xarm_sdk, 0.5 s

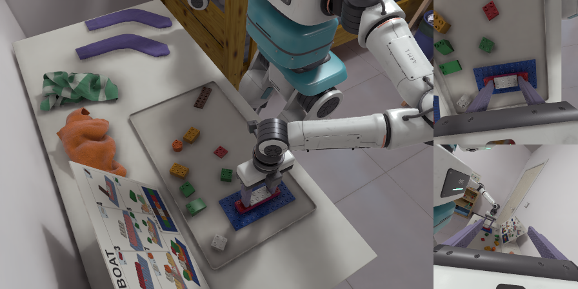R 347 -195 396, 21 97 -7, 91 -17 38, 128. L 388 393 46, 0 0 -100, -100 1 0, 70. Base. Camera 668 667 814, -28 -50 -82, -88 48 0
right.set_servo_cartesian([346.6, -194.8, 395.6, 100.5, -67.6, 158.0])
right.set_gripper_position(850)
left.set_servo_cartesian([387.8, 392.7, 45.8, 180.0, 0.1, -90.7])
left.set_gripper_position(463)
base.move(0.0, 0.0, 0.0)

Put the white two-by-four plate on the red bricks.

right.set_servo_cartesian([346.7, -194.5, 395.9, 100.5, -67.5, 158.0])
left.set_servo_cartesian([387.9, 390.6, 56.3, 180.1, 0.1, -90.7])
